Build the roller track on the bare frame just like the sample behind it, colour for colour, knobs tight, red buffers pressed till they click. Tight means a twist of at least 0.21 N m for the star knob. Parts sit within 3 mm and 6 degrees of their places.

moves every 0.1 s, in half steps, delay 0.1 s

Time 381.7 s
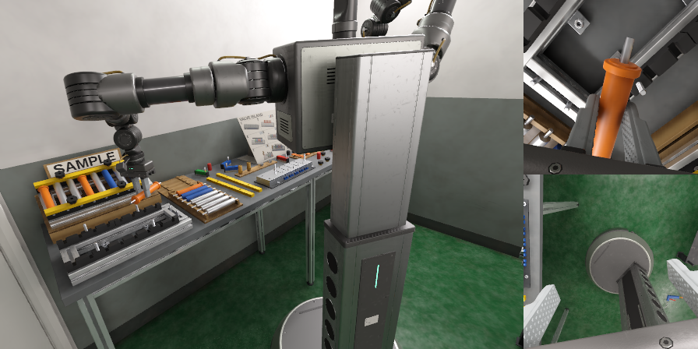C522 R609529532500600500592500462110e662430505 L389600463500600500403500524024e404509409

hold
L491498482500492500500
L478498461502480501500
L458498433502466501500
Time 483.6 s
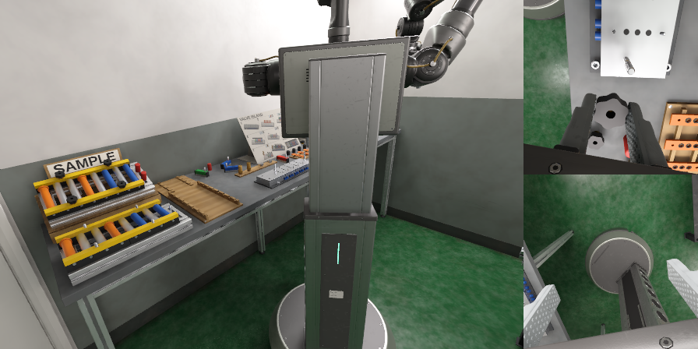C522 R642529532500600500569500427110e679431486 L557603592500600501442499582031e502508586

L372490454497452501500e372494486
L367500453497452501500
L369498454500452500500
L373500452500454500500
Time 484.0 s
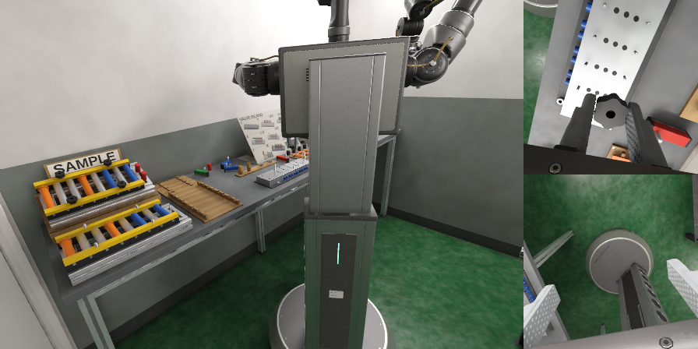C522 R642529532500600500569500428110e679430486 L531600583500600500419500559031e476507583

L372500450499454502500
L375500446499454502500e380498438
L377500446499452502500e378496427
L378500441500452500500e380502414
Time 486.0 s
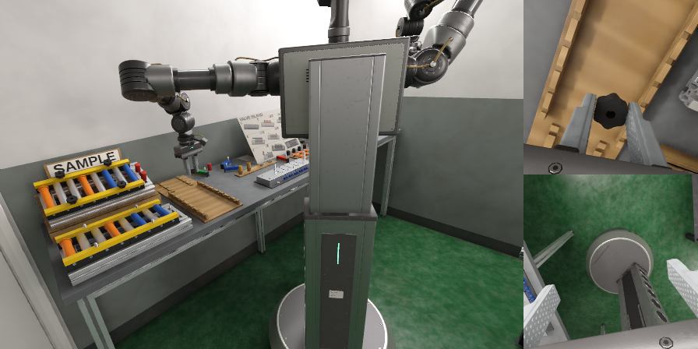C522 R642529532500600500569500427110e679431486 L418600510501600500447501415031e410503457

L415500397499454502500e543492418
L418500396500454500500e541494433
L418500393500454500500e538496441
L418500396500456500500
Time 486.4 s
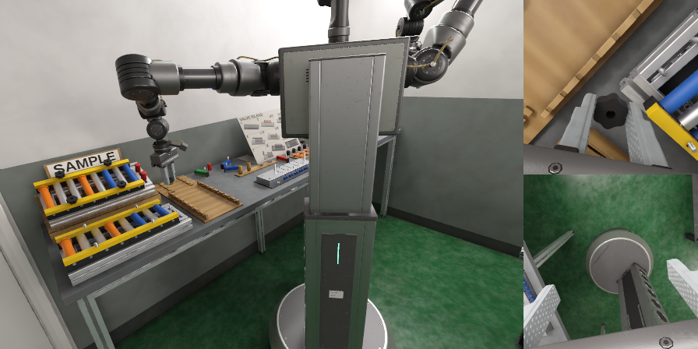C522 R642529532500600500569500427110e679431486 L401600489500600500477500403031e419501440

L424500402499458502500
L431500412499462502500
L441500423499466502500
L452500439499472502500
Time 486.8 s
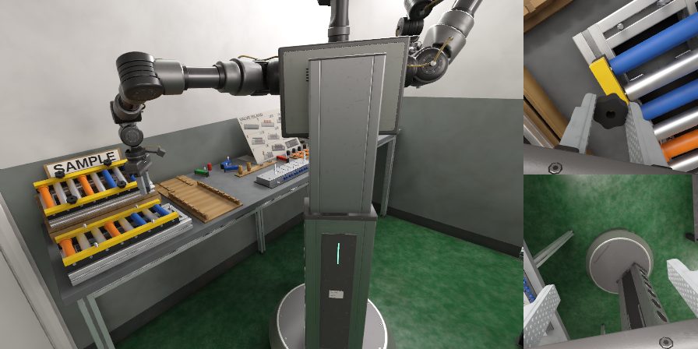C522 R642529532500600500569500428110e679430486 L385600469500600500507500400031e424500433

L463502455499480502500
L477508470500486500500
L487516484500492500500
L495516494
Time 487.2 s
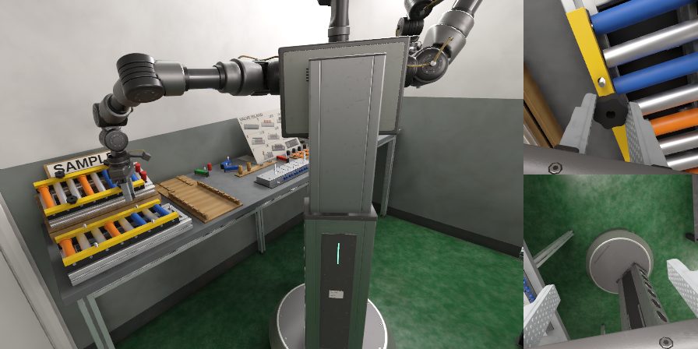C522 R642529532500600500569500428110e679430486 L377601459500600500522500403031e424502432

L498512499
L500506500
hold
L500500500
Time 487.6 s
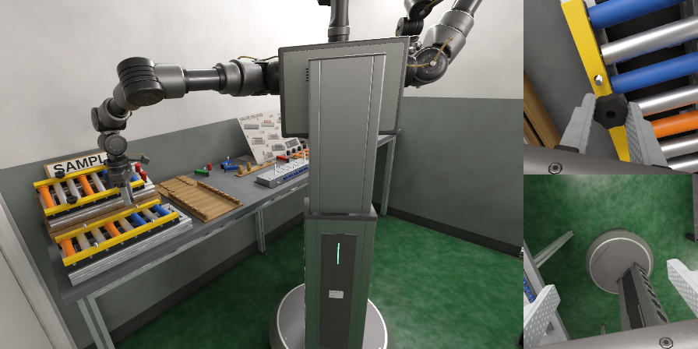C522 R642529532500600500569500428110e679430486 L377604458500600500524500403031e423504433

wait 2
L504500505500496500500
L505502511500494500500
L507504514500492500500
L508506517500492500500
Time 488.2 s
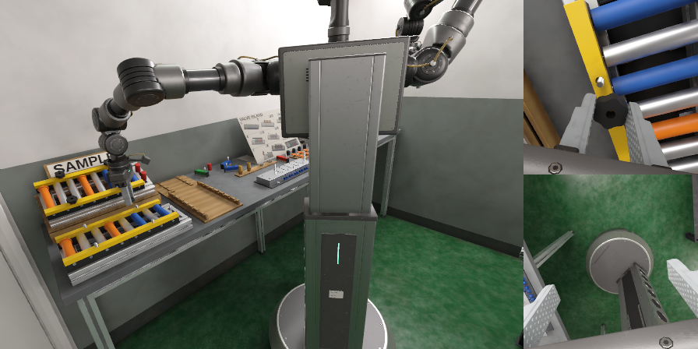C522 R642529532500600500569500428110e679430486 L377604459500600500526500403031e423504433

L508508517500490500500
L507508514500492500500
L506508509500494500500
L504510505500496500500
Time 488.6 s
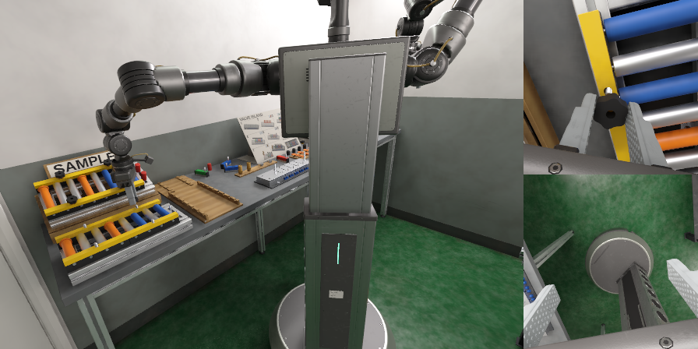C522 R642529532500600500569500428110e679430486 L378605462500600500532500405031e423506433

L502516504
L501520503
L500516500
L500506500
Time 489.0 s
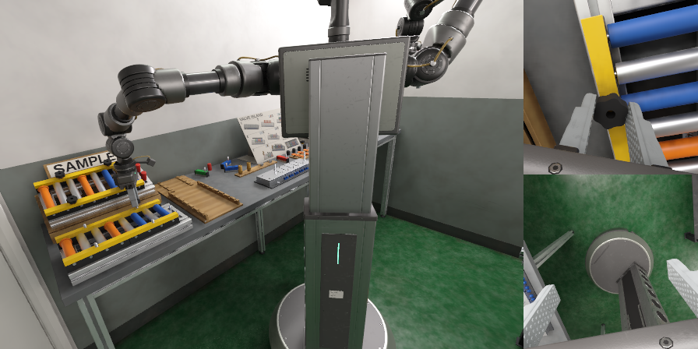C522 R642529532500600500569500428110e679430486 L379608463500600500533500406031e423508434

hold
hold
L500504500500542500500
L500504500500586500500
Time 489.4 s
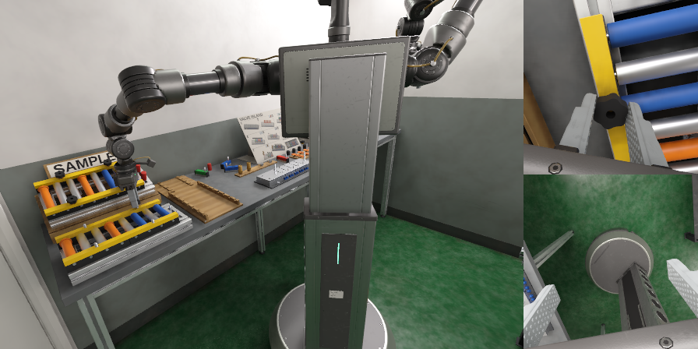C522 R642529532500600500569500428110e679430486 L379609463500600500532500405031e423508434

L500504500500614500500
L500504500500620500500
L500504500500624500500
L500504500500624500500
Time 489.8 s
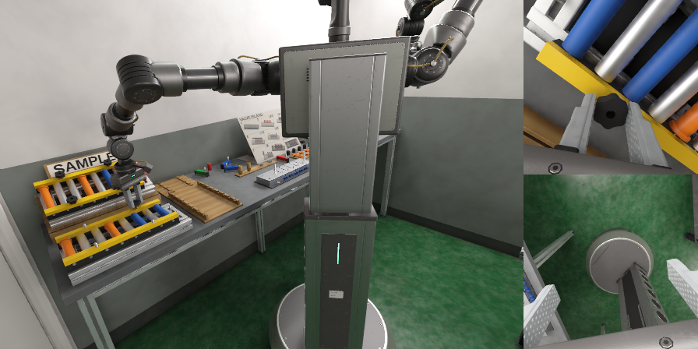C522 R642529532500600500569500428110e679430486 L379609463500600500457500410031e421502437

L500504500500626500500
L499504502500626500500
L499504502498626499500
L499504502500624500500
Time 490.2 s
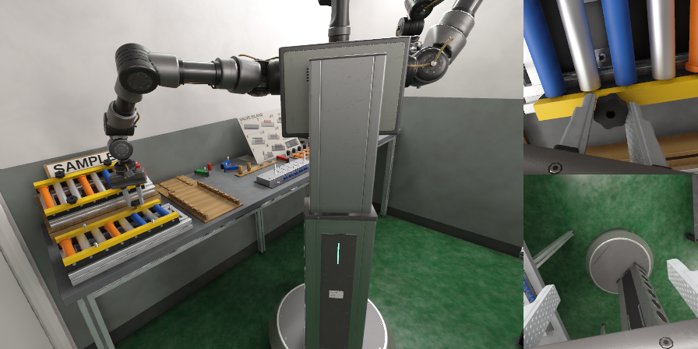C522 R642529532500600500569500428110e679430486 L379609463500600500404500474031e418495442

L499504502500626500500
L499504502500626500500
L500504500500624500500e488480535
L501504503500624500500
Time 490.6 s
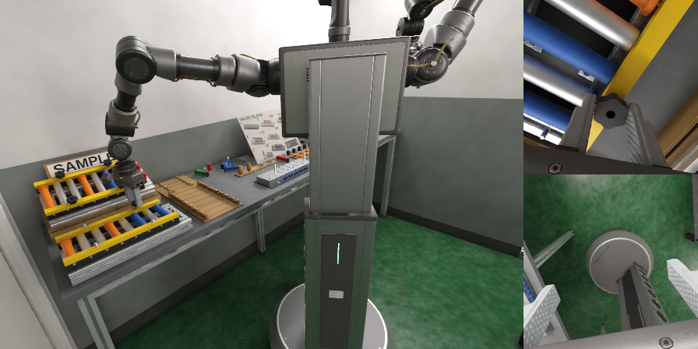C522 R642529532500600500569500428110e679430486 L379609463500600500417500556031e415489449

L501504503500624500500
L501504503500626500500
L502504501500626500500
L502504501500626500500
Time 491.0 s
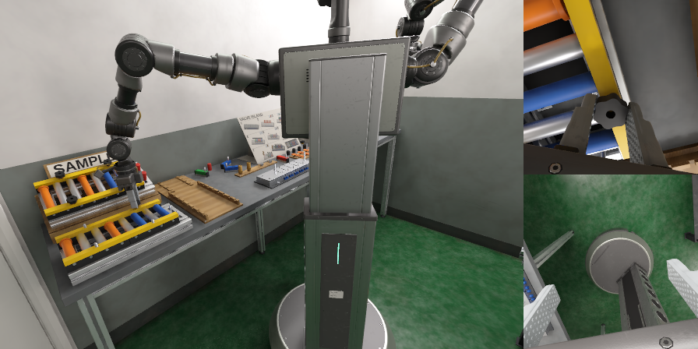C522 R642529532500600500569500428110e679431486 L379609463500600500487500599031e413485457

L502504501500626500500
L502504501500624500500e489496541
L502504501500624500500
L502504501500626500500
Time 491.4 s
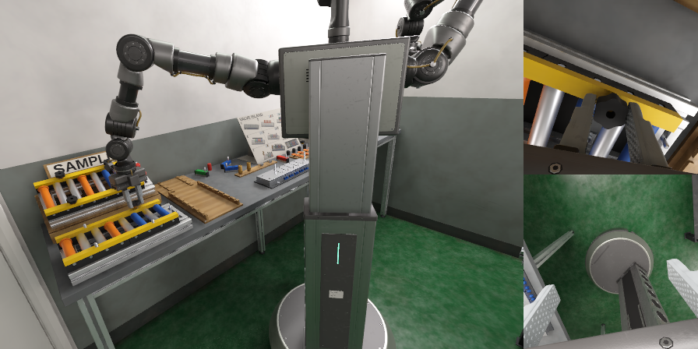C522 R642529532500600500569500428110e679431486 L379609463500600500567500574031e410483466

L502504501500626500500
L502504501500622500500
L502504501500608500500
L502504501500588500500
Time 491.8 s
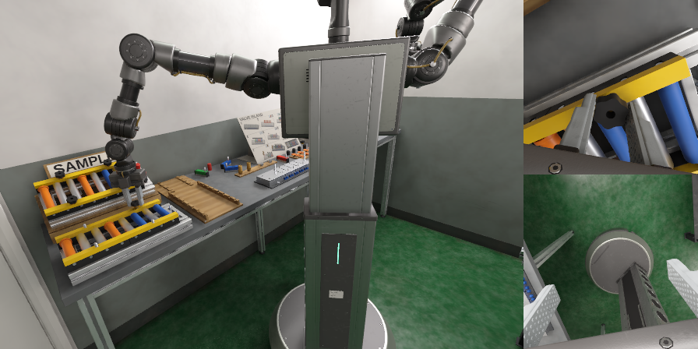C522 R642529532500600500569500428110e679431486 L379609463500600500600500500031e408483476

L502504501500554500500
hold
hold
hold
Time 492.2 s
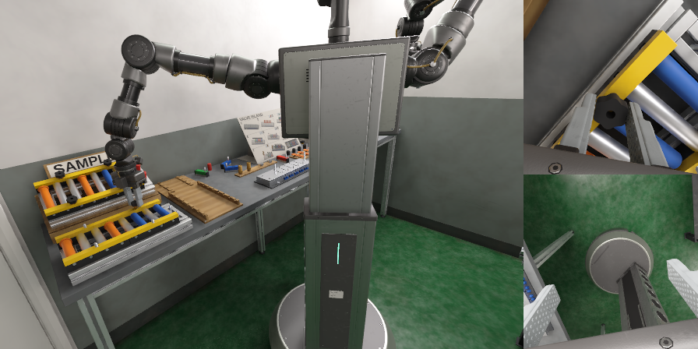C522 R642529532500600500569500428110e679431486 L379609463500600500595500469031e407484480

L502504501500474500510
L502502501500444500508e505496472
L502502501500412500500
L498498499500394500500
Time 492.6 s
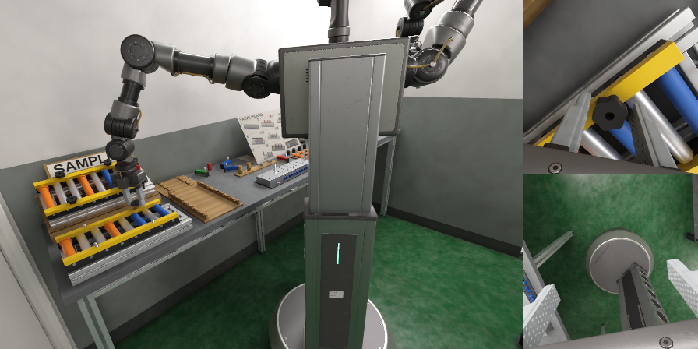C522 R642529532500600500569500427110e679431486 L379609463500600500600500493039e408484478

L500500500500384500500
L500500500500382500500
L500500500500382500500
L500498500500382500500
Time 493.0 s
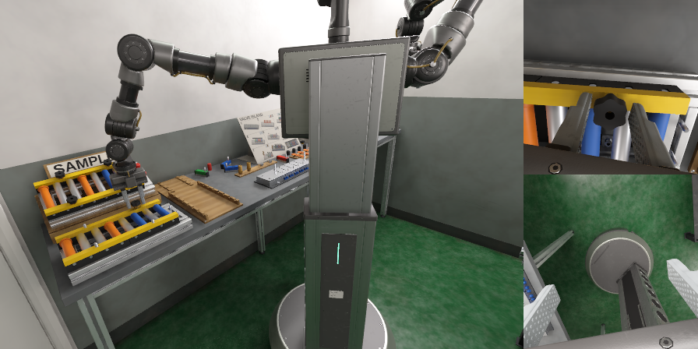C522 R642529532500600500569500427110e679431486 L379610463500600500575500566039e409483470

L500498500500382500500
L500500500500382500500e513508453
L500500500500382500500
L501500498498382499500
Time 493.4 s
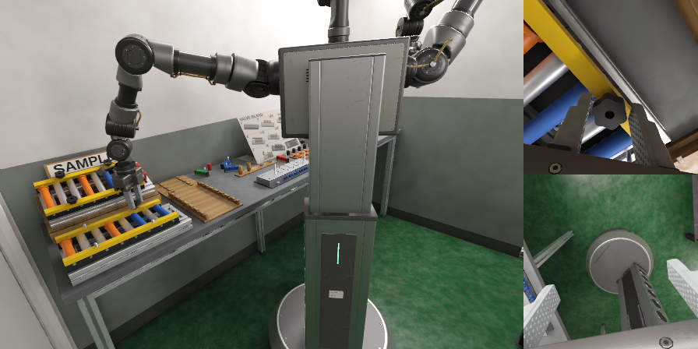C522 R642529532500600500569500428110e679431486 L379609463500600501502499600039e412484461

L500500500498382499500
L500500500500382500500
L500500500499382502500
L500500500498382499500
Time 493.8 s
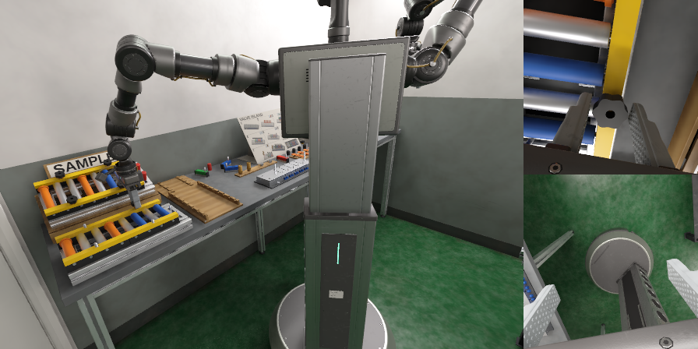C522 R642529532500600500569500428110e679431486 L379609463500600500428500570039e414487453

L499500502500382500500
L500500500500382500500e514530461
L500500500500382500500
L500500500500382500500
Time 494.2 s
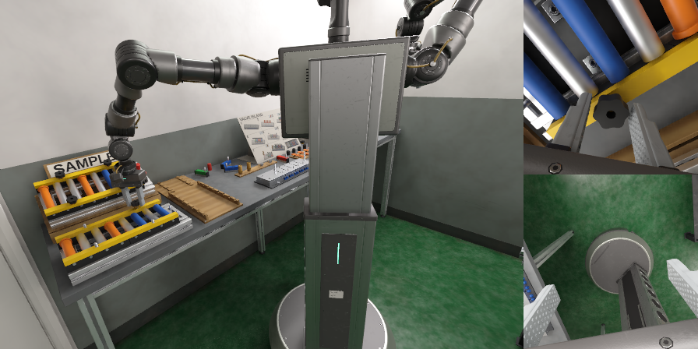C522 R642529532500600500569500428110e679431486 L379609463500600500400500495039e417492445

L500500500500382500500
L500500500500384500500
L500500500500392500500
L500500500500416500461
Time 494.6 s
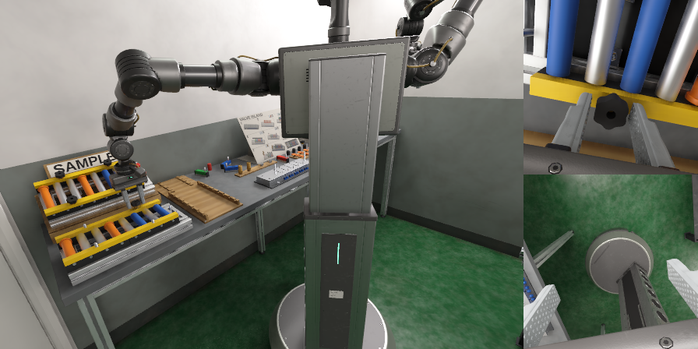C522 R642529532500600500569500428110e679431486 L379609463500600500435500424039e419499439

L500500500500488500500
L500500500500560500500
L502500501500606500500
L502500501498618499500
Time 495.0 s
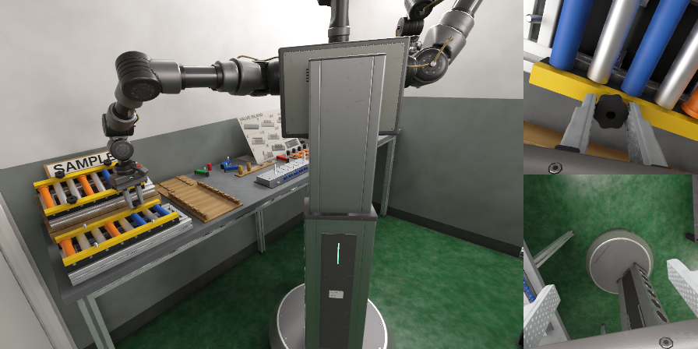C522 R642529532500600500569500427110e679430486 L379609463500600500432500426030e420500438

L502500501498622499500
L500500500500624500500
L500500500500624500500
L500500500500622500500
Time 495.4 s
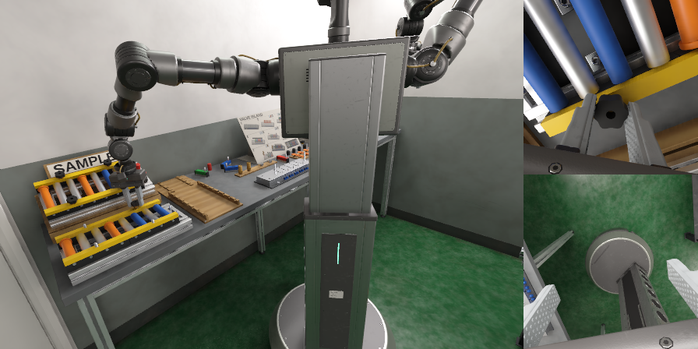C522 R642529532500600500569500428110e679431486 L379610463500600500400500502030e417493444

L500500500500622500500
L500500500500624500500
L500500500500622500500e488482535
L500500500500622500500
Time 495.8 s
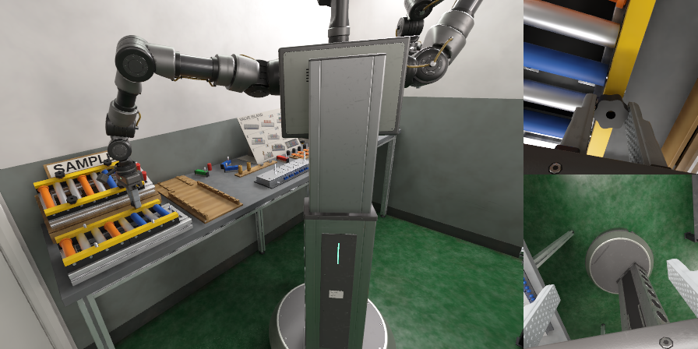C522 R642529532500600500569500428110e679431486 L379610463500600500436500576030e414488452

L500500500500622500500
L500500500500622500500
L500500500500622500500
L500500500500622500500
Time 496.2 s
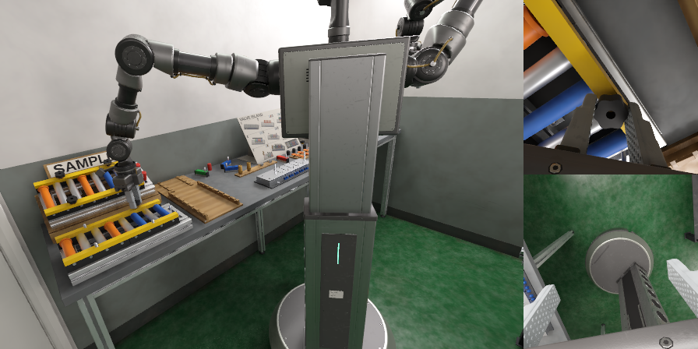C522 R642529532500600500569500428110e679430486 L379610463500600500515500599030e412485460

L500500500500622500500
L499500502500622500500
L499500502500624500500e490502539
L501500503502622501500
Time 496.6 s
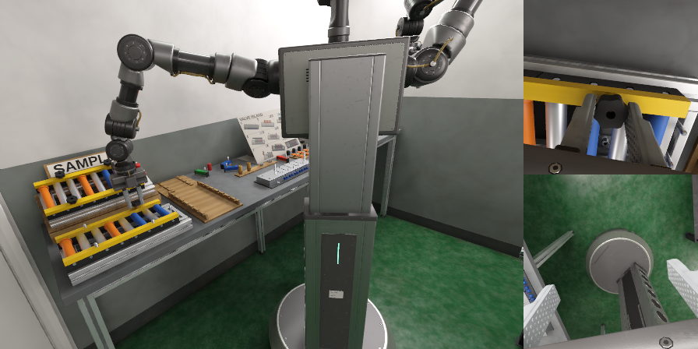C522 R642529532500600500569500428110e679430486 L379610463500600500584500554030e409483470

L502500501502622501500
L502500501500622500500
L502500501500622500500
L502500501500620500500
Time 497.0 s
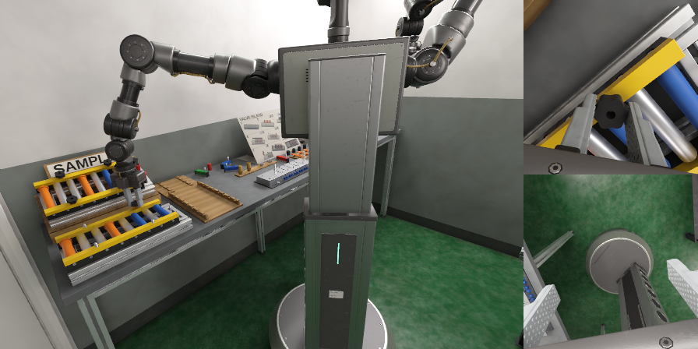C522 R642529532500600500569500428110e679431486 L379610463500600500596500472030e408484478

L502500501500606500500
L502500501500586500500e496510524
L502500501500550500500
L502500501500520500500
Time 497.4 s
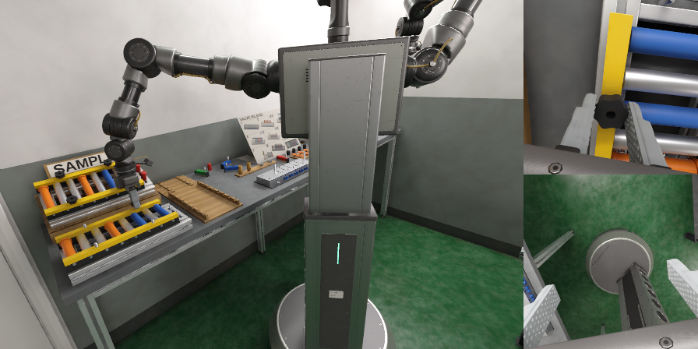C522 R642529532500600500569500428110e679430486 L379610463500600500557500418030e406487485

hold
hold
L502500501500472500510
L502500501500442500509
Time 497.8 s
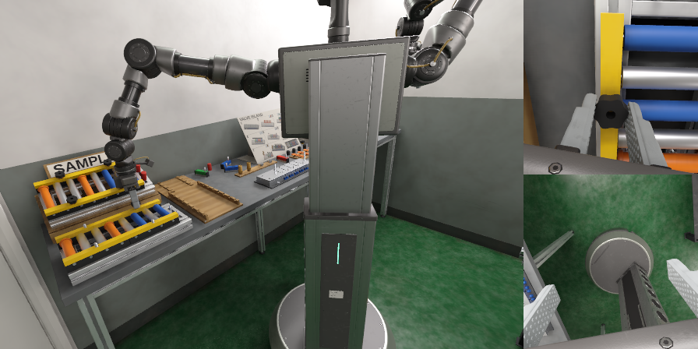C522 R642529532500600500569500427110e679430486 L379610463500600500555500416030e406487486

L502500501500410500500
L500498500500388500500e508484460
L498498499500376500500
L500500500500376500500
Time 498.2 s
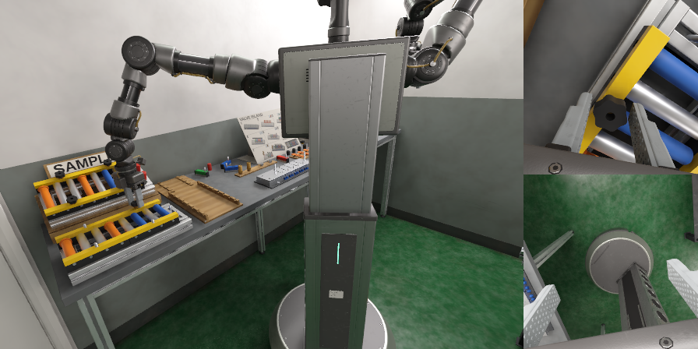C522 R642529532500600500569500427110e679431486 L379610463500600500594500467039e407485481

L500500500500378500500
L500500500498378499500
L500500500498376499500e511498452
L500500500500376500500
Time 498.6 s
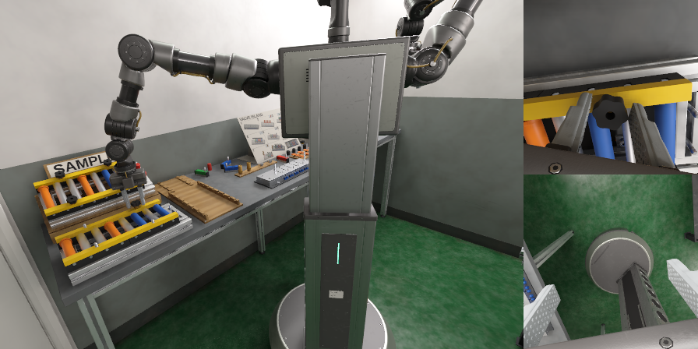C522 R642529532500600500569500427110e679431486 L379610463501600500587500549039e409484473

L501498498500378500500
L501498498500376500500
L500500500500376500500
L499500502500378500500
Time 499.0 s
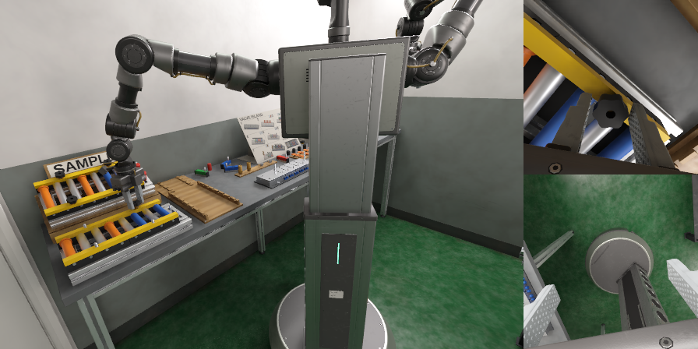C522 R642529532500600500569500428110e679431486 L379610463500600500519500598039e411484463

L500500500498378499500
L500500500498378499500
L500500500500378500500
L500500500500376500500e514528454
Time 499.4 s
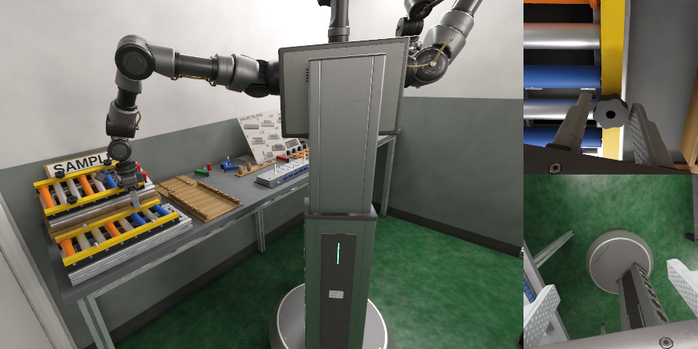C522 R642529532500600500569500427110e679431486 L379610463500600500439500579039e414487454

L500500500500378500500
L500500500498376499500
L500500500498376499500
L500500500500376500500
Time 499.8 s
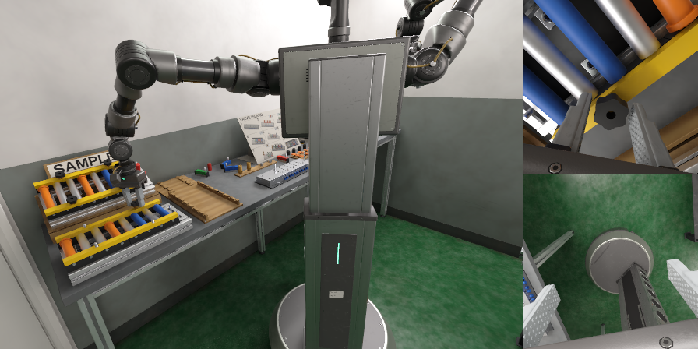C522 R642529532500600500569500428110e679430486 L379610463500600500400500505039e417492446

L500498500500378500500
L500498500500380500500
L500500500500390500500
L500500500500414500461
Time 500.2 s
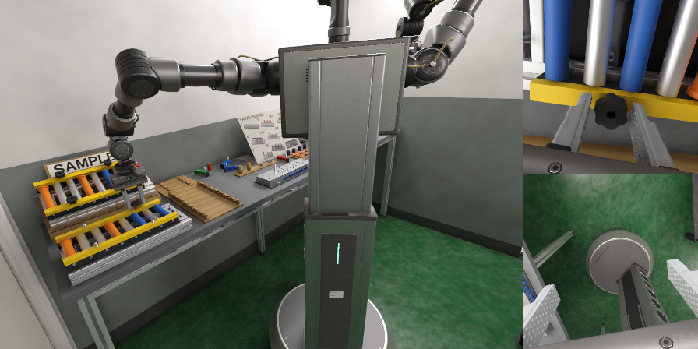C522 R642529532500600500569500428110e679430486 L379610463500600500430500429039e419499440

L500500500498486499500
L500500500500560500500
L502500501500606500500
L502500501500620500500
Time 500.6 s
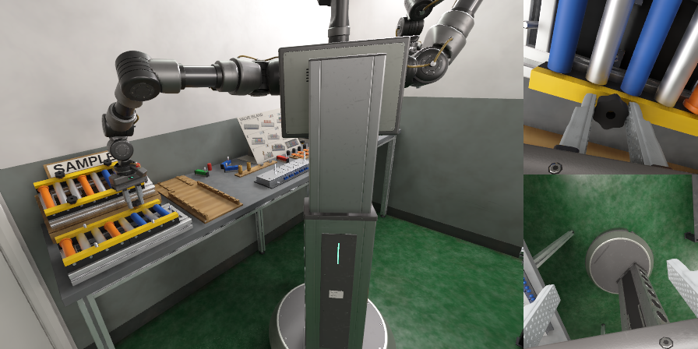C522 R642529532500600500569500428110e679430486 L379610463500600500428500431031e420500439

L500500500500622500500
L500500500500624500500
L500500500500624500500
L502500501500622500500
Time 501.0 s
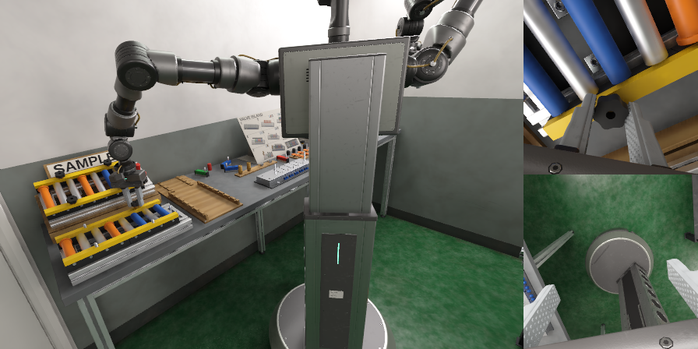C522 R642529532500600500569500428110e679430486 L379610463500600500400500508031e417493445

L502500501500622500500
L502500501500622500500
L502500501500622500500e488484535
L502502501500624500500
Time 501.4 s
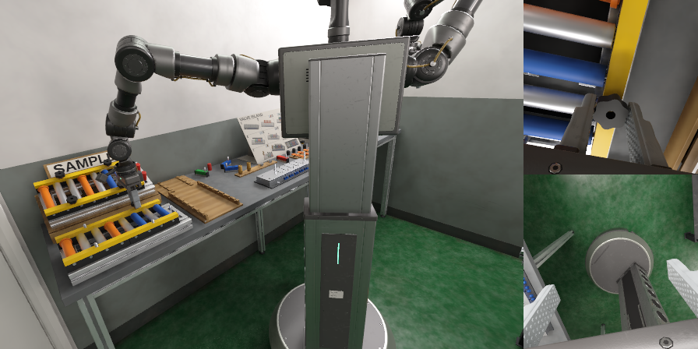C522 R642529532500600500569500428110e679430486 L379610463500600500441500580031e414488453

L502502501500622500500
L502502501500622500500
L502502501500622500500
L502502501500622500500
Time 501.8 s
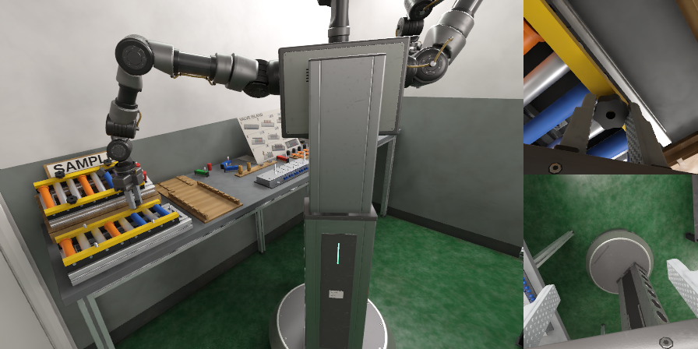C522 R642529532500600500569500428110e679431486 L379610463500600500522500598031e412485461

L502502501500622500500
L502502501500622500500
L502502501500622500500
L502502501500622500500e491504538
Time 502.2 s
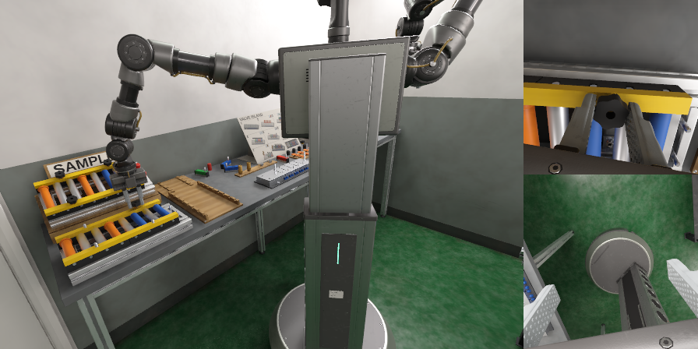C522 R642529532500600500569500428110e679431486 L379610463500600500588500548031e409484470

L502502501500622500500
L502502501501622498500
L502502501500622500500
L502502501500620500500
